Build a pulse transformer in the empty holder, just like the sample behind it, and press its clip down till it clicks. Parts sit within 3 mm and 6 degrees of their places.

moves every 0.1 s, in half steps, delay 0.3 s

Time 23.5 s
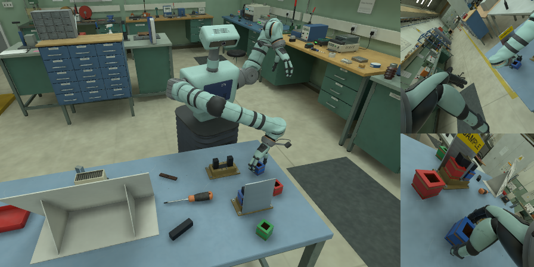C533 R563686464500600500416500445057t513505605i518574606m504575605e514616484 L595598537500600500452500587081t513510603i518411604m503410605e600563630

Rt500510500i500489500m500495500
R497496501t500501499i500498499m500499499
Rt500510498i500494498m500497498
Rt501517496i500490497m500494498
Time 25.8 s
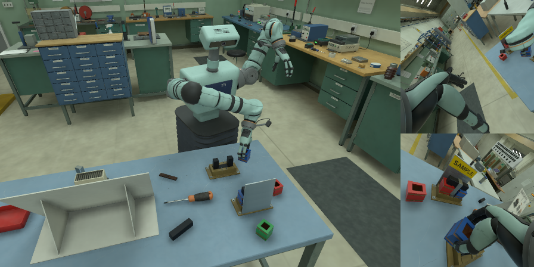C533 R545666463501600499449500414037t513513604i518563605m504564605e488596474 L595598537500600500452500587081t513510603i518411604m503410605e600563630

R448480499501464503500
R448478499501466503500
R450478500500466500500
R450478500500466500500
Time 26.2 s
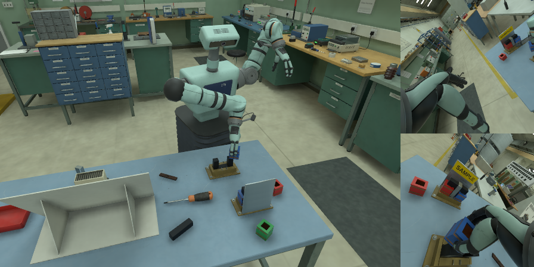C533 R534662463501600499475500403037t513513604i518563605m504564605e471591472 L594598537500600500452500587081t513510603i518411604m503410605e600563630

R450482500500466500500
R452494501502466501500
R454506502502468501500
R469522502500480500500
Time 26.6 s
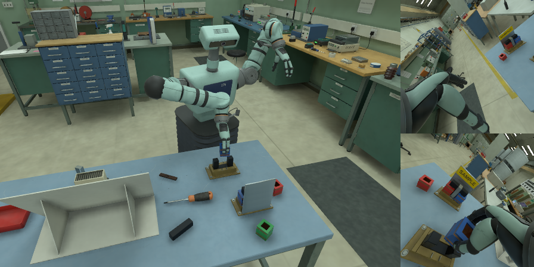C533 R521657463501600500505500400037t513513604i518563605m504564605e452589474 L594598537500600500452500587081t513510603i518411604m503410605e600563630

R487534501500490500500
R497522501
hold
hold
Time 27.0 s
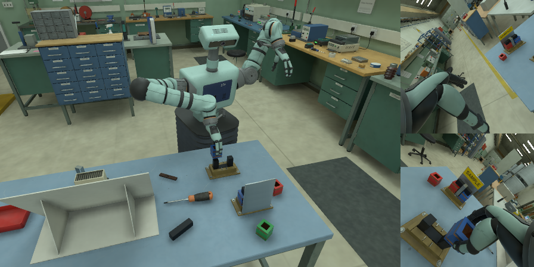C533 R513660463501600500524500403037t513513604i518563605m504564605e437592477 L594598537500600500452500587081t513510603i518411604m503410605e600563630

hold
hold
hold
R499500502
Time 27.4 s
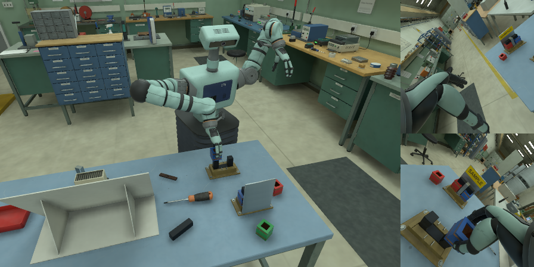C533 R513663463501600500526500403037t513513604i518563605m504564605e436594477 L594598537500600500452500587081t513510603i518411604m503410605e600563630

R499504502499500502500
R501506503
R501506503
R499506502
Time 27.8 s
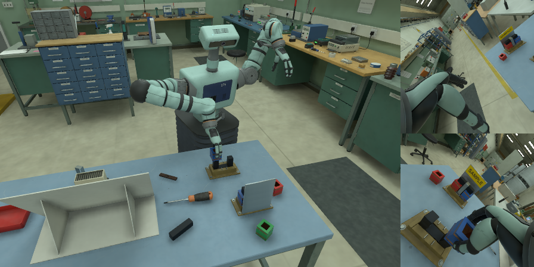C533 R513664463501600501526500403037t513513604i518563605m504564605e437594477 L594598537500600500452500587081t513510603i518411604m503410605e600563630

R499506502
R499508502
R499508502499500502500
R499506502
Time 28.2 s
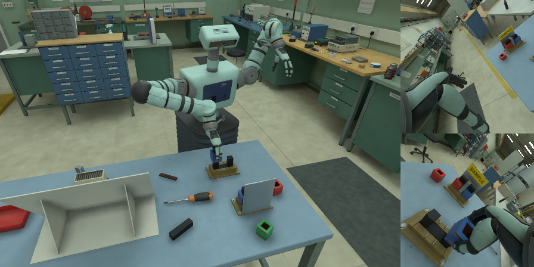C533 R513666463500600500526500403037t513513604i518563605m504564605e438595476 L594598537500600500451500587081t513510603i518411604m503410605e600563630

R499506502
R499506502
R501506503
R498506504
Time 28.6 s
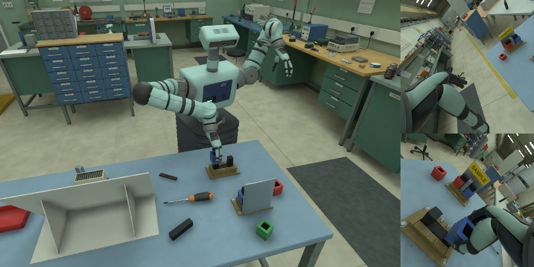C533 R513669463499600500526500403037t513513604i518563605m504564605e439596475 L594598537500600500452500587081t513510603i518411604m503410605e600563630

R498508504
R499508502
R499506502
R499506502
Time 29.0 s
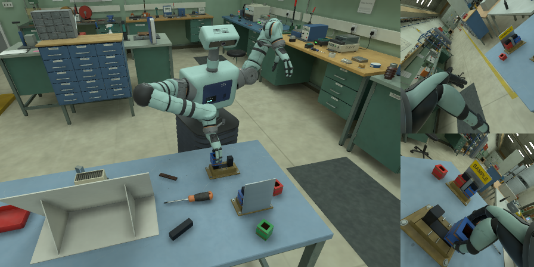C533 R513671463499600500526500403037t513513604i518563605m504564605e440597474 L594598537500600500452500587081t513510603i518411604m503410605e600563630

R499506502
R499508502
R499508502
R499506502
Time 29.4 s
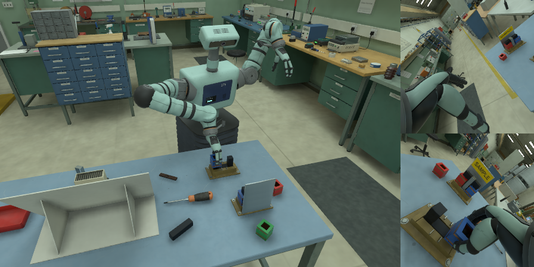C533 R513674463499600500526500403037t513513604i518563605m504564605e440598474 L594598537500600500451500587081t513510603i518411604m503410605e600563630

R499506502
R499506502
R499506502
R498506504
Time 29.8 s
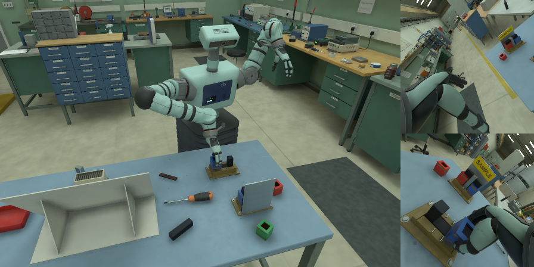C533 R513676463499600500526500403037t513513604i518563605m504564605e441600473 L594598537500600500452500587081t513510603i518411604m503410605e600563630

hold
hold
hold
Rt501512498i499492499m500496499
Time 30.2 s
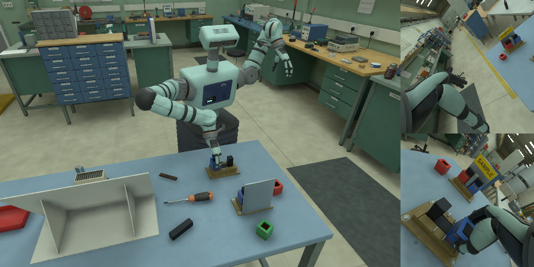C533 R513678463499600500526500403037t513513604i518563605m504564605e442601472 L594598537500600500452500587081t513510603i518411604m503410605e600563630

R499498502t500502500i500499500m500499500
R499496502t500499500i500501500m500501500
Rt500499500i500501500m500501500
R499496502t500498500i500502500m500502500
R499494502t500498500i500502500m500503500
Rt500493500i500508500m500507500
R499490502t500491500i500511500m500511500
R499474502
R502456501
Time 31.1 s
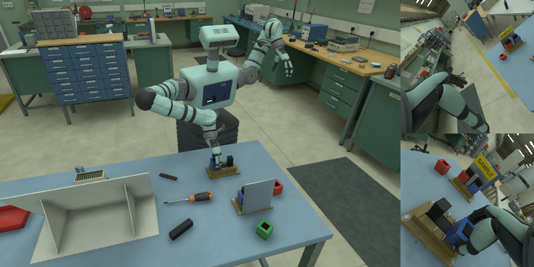C533 R513678463499600500526500403043t513510605i518566606m504567605e441601472 L594598537500600500451500587081t513510603i518411604m503410605e600563630

R518438499
R538430497500498500500
R568458495500496500500
R593494492500494500500
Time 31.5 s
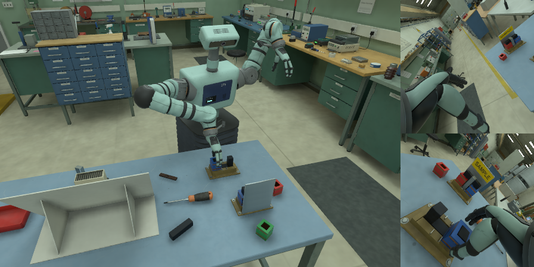C533 R514673463499600500526500403062t513502605i518577606m504577605e440598474 L594598537500600500451500587081t513510603i518411604m503410605e600563630

R602510490500492500500
R602514490499492497500
R600514491499494497500
R598512490499494497500
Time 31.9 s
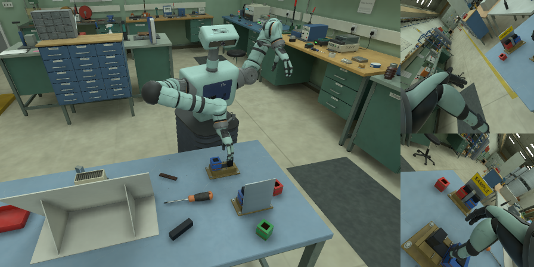C533 R528664461499600500528501404063t513501605i518577606m504577605e452595472 L594598537500600500451500587081t513510603i518411604m503410605e600563630

R596510479499492497500
R591510461499492497500
R578506440499494497500
R563504425497494497500
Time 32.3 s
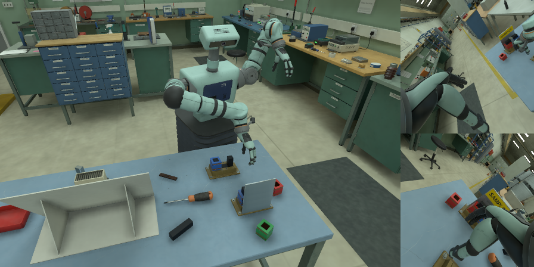C533 R548667459499600501532501405063t513501605i518577606m504577605e473599470 L595598537500600500451500587081t513510603i518411604m503410605e600563630

R551500418497492497500
R540502419
R526514441497496497500
R511524470
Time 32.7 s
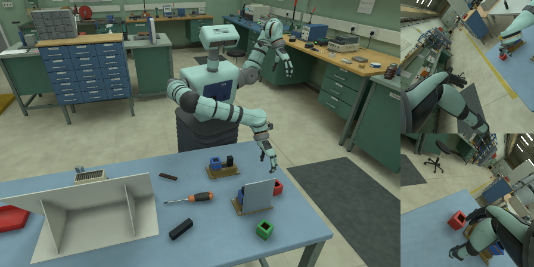C533 R567669448499600501537502407063t513501605i518577606m504577605e487605471 L595598537500600500451500587081t513510603i518411604m503410605e600563630

R501516487
R497504497498500499500
hold
hold
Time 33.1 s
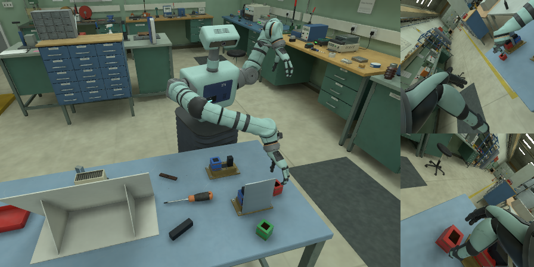C533 R576673433500600501541501409063t513501605i518577606m504577605e494612472 L595598537500600500451500587081t513510603i518411604m503410605e600563630

R496516500t500503500i500498500m500497500
R494532499498498499500t500504500m500499500
R496536500t500510500i499494500m500497499
R496536500t500502500i500499500m500499500
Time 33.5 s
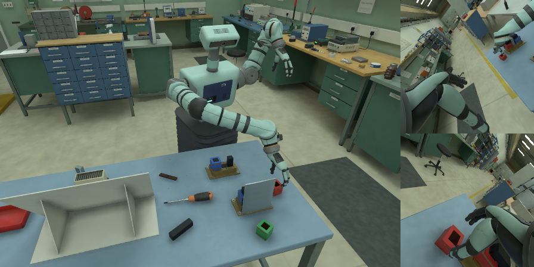C533 R576674432500600500541500409063t513501605i518577606m504577605e495613472 L595598537500600500452500587081t513510603i518411604m503410605e600563630

R497532501500500500500t500498500
R497528503
R497514503
R497502501
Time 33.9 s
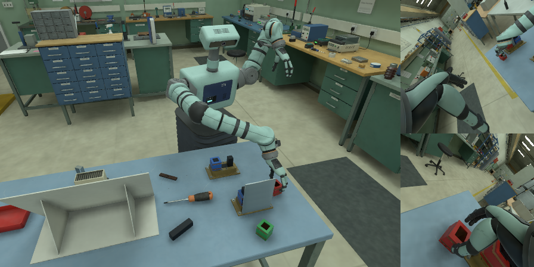C533 R575682432500600500542500409053t513508605i518573606m504575605e495618472 L595598537500600500451500587081t513510603i518411604m503410605e600563630

hold
hold
Rt500503500i500498500m500497500
Rt500508500i500492500m500492500
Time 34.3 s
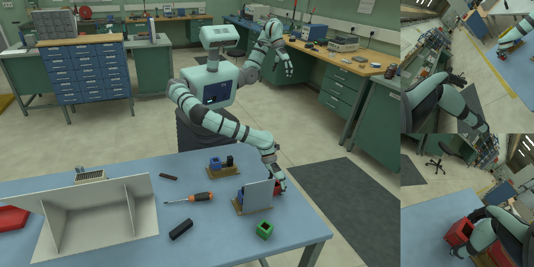C533 R575686432500600500542500409058t513504605i518574606m504575605e495620472 L595598537500600500452500587081t513510603i518411604m503410605e600563630

Rt500512500i500489500m500488500
Rt500511500i500489500m500488500
Ri500489500m500489500
Rt500503499i500498499m500500499
Rt500511498i499495498m500500498
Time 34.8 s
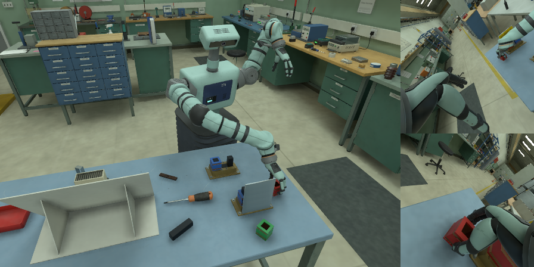C533 R575686432500600500542500409044t513510605i518568606m504568606e495620472 L595598537500600500452500587081t513510603i518411604m503410605e600563630

Rt501520496i499492498m500498498
Rt501518497m500496499
Rt501519497i500487498m500492499
Ri500486497m500491498
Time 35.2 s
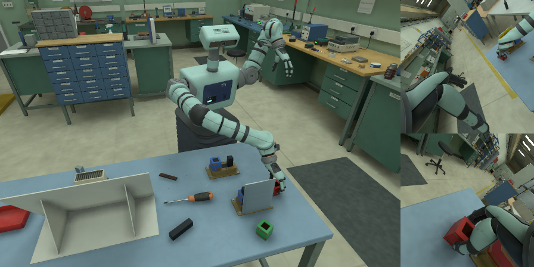C533 R575686432500600500542500409039t513513604i518564605m504565605e495620472 L595598537500600500451500587081t513510603i518411604m503410605e600563630

Rt501518496
Rt501519496m500492498
R499492502
R497472503
R493448506
R480430515500502500500
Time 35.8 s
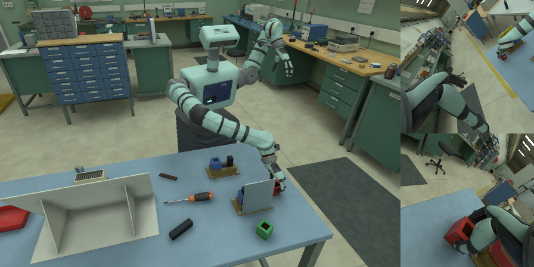C533 R575686432500600500542500409037t513513605i518564605m503564605e495620472 L595598537500600500451500587081t513510603i518411604m503410605e600563630

R464424528500504500500
R443436541500506500500e445450487
R428454551502508501500
R423464558502508501500
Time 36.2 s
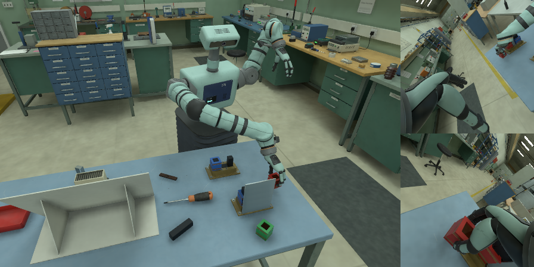C533 R572675434500600499541499409037t513513605i518564605m503564605e492613471 L595598537500600500452500587081t513510603i518411604m503410605e600563630

R422466560501508503500
R422468560501508503500
R422468558502508501500
R422468560504508502500
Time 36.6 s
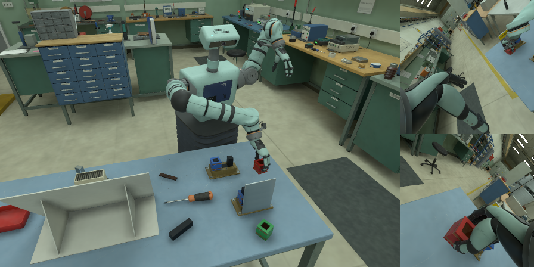C533 R557665446501600499536499407037t513513605i518563605m503564605e478602469 L594598537500600500452500587081t513510603i518411604m503410605e600563630

R422470558501510503500
R427486553501508503500
R437504549503506503500
R460520531502504501500
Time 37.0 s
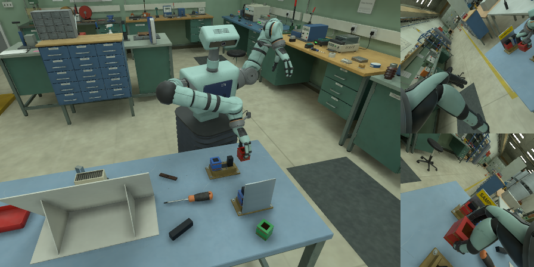C533 R541659459501600499530499405037t513513605i518563605m503564605e463594471 L594598537500600500452500587081t513510603i518411604m503410605e600563630

R484530513
R496520505
R499504502501502503500
hold
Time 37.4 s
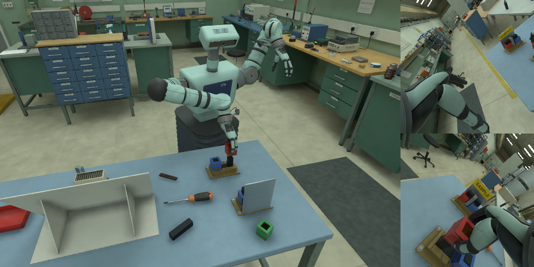C533 R530660467501600499527499404037t513513605i518563605m503564605e455591472 L594598537500600500452500587081t513510603i518411604m503410605e600563630

R498496504500500500500
hold
R498500504
R500504504499500502500
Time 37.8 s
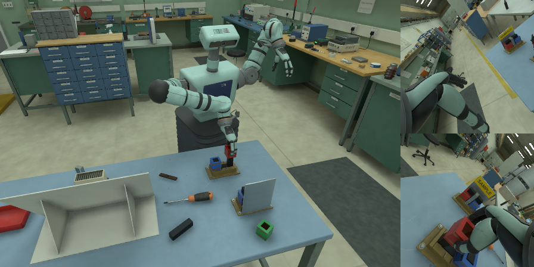C533 R530664467500600500526500403037t513513605i518563605m503564605e456593472 L595598537500600500451500587081t513510603i518411604m503410605e600563630

R500506504
R500506504497500501500
R500506504497500503500
R500506504
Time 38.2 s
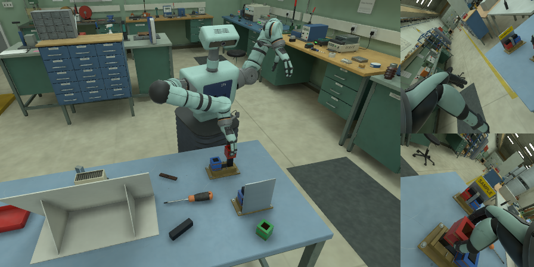C533 R530665468499600500526500403037t513513605i518563605m503564605e457593472 L594598537500600500452500587081t513510603i518411604m503410605e600563630

R498508504
R497508501
R497510501
R497514501
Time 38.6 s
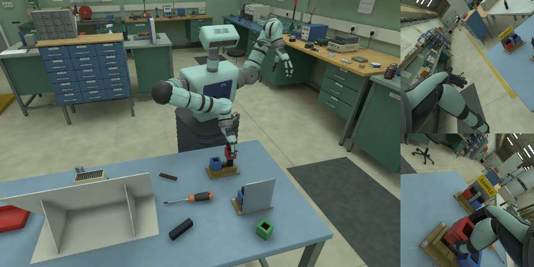C533 R530667468498600498526499403037t513513605i518563605m503564605e459594471 L594598537500600500451500587081t513510603i518411604m503410605e600563630

R497518501t502521495i499489498m500494499
R498520499
R500518500
R498508504
